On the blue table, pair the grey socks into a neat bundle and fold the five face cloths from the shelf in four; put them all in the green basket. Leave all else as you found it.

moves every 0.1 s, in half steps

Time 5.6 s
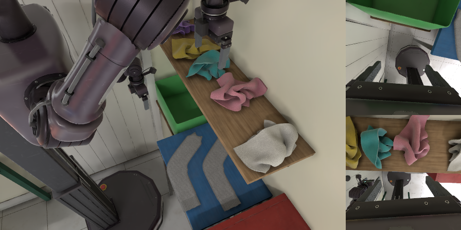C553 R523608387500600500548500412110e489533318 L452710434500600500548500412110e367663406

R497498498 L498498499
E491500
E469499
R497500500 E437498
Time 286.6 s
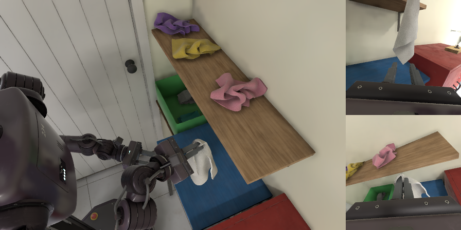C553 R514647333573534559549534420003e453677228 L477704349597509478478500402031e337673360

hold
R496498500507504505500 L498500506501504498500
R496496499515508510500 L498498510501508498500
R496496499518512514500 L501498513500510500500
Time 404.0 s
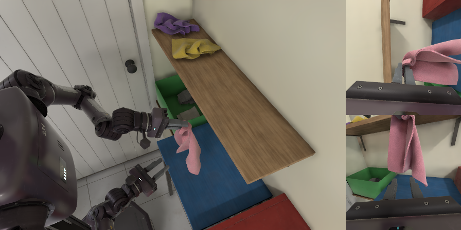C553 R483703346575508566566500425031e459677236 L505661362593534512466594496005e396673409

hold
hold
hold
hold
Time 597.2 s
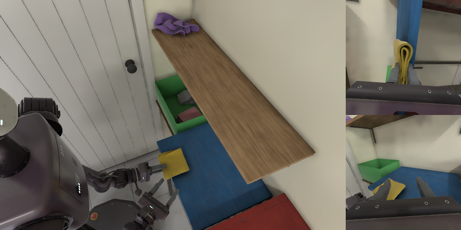C553 R488718330558509581581500442064e474676215 L481750363593517532483598495018e351707363

L498498499500500500491
L497500501500500500495
L497500501500500500495
L497500501500500500495
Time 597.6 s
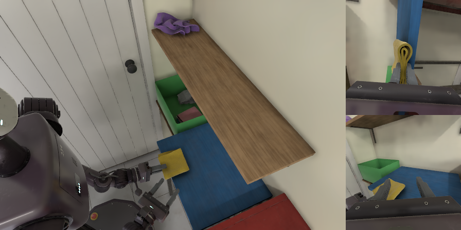C553 R488718330558509581581500442064e474676215 L481750363593517532484599495012e351707363

L497500501500500500494
L497500501500500500494
L498500499500500500495
L498500499498500499495
L497500501498500499495
hold
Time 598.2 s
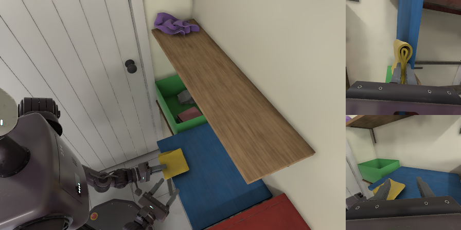C553 R488718330558509581581500442064e474676215 L481750363593517532484599494010e351707363

hold
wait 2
L497482501
L497462501e487492499
L497442501500500500500e482490501
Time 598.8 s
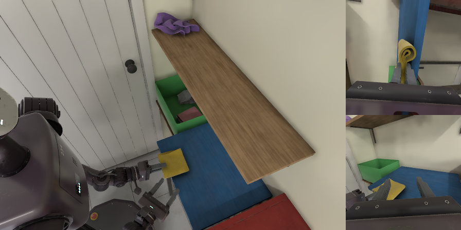C553 R488718330558509581581500442064e474676215 L481745363593518531483598494010e349706363

L499428504499500502500e483490506
L500426506499500502500e484492509
L500430511499500504500
L501434524498500506500
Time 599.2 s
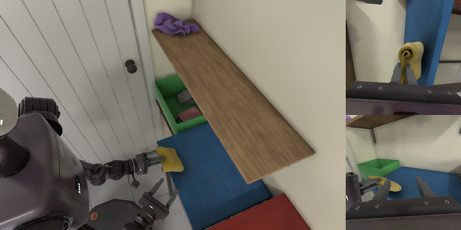C553 R488718330558509581581500442064e474676215 L481729365593521531480598493010e345704365

L502434538497500507500
L503436551496500509500
L505440562496500509500
L507446569496500509500
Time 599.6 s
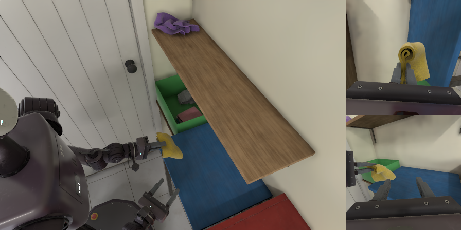C553 R488718330558509581581500442064e474676215 L482716377591529530473596491010e345704371

L507452574496500509500
L509462575496500509500
L512472572498500510500
L514482568497500512500
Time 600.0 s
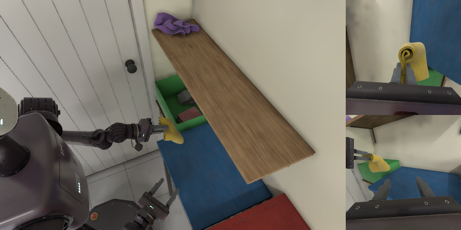C553 R488718330558509581581500442064e474676215 L485709393588536530466593489010e348703382

L514490566496500511500e522498543
L517496569496500509500e524498538
L520498573496500509500e533500537
L523498576496500511500e544504535
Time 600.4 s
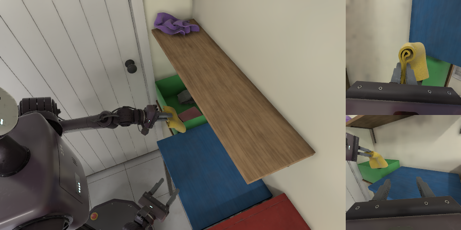C553 R488718330558509581581500442064e474676215 L490708409586543529459590486010e353703391

L525498577496500511500e554508532
L529498574496500511500e563508532
L532498571497500512500e569506532
L533498567497500512500
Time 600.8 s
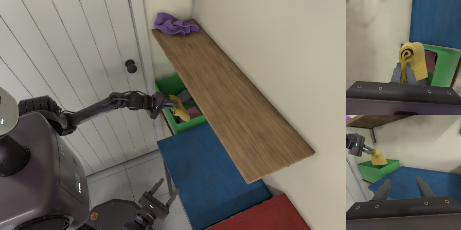C553 R488718330558509581581500442064e474676215 L497708426582551528452586484010e366704398

L537500562496500511500
L540502557496500511500
L542506551497502514500
L543520548496502516500
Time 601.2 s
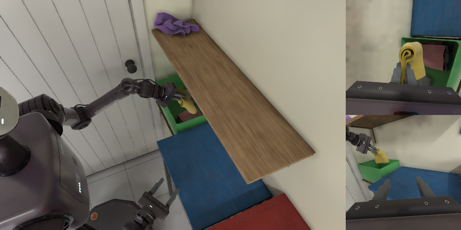C553 R488718330558509581581500442064e474676215 L506709439577559526444581482010e381702405

L547532545493500517500
L549542539493500517500
L549546535495500517500
L545550529495500517500
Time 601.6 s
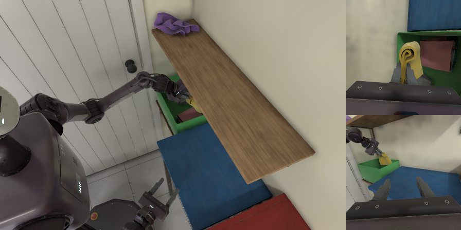C553 R488718330558509581581500442064e474676215 L518719447569569522434572478010e397698409

L541552521495498517500
L535554516496498516500
L530552512497500514500
L520540508498500510500
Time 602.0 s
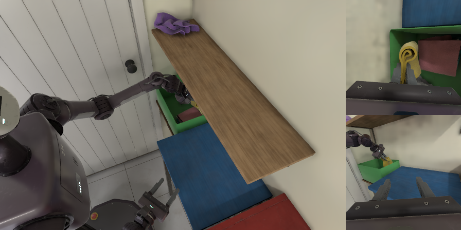C553 R488718330558509581581500442064e474676215 L526731451560577520427564476010e410692410

L512526503499500508500
L502512501499500504500
L498502499
hold
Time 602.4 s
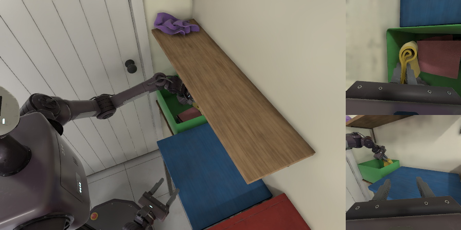C553 R488718330558509581581500442064e474676215 L527734452559578520426562475010e413691410

hold
hold
hold
L499498497
hold
L499498497
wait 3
L507500503501500498500
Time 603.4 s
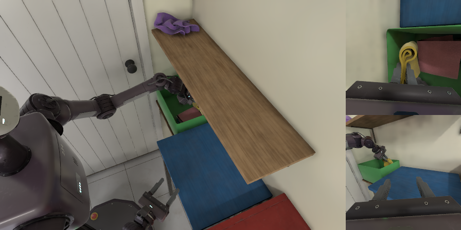C553 R488718330558509581581500442064e474676215 L527734451559578520426562475010e413691410

L516502509502500494500
L512510507501500498500
L499520502499500504500
L487530495495500513500
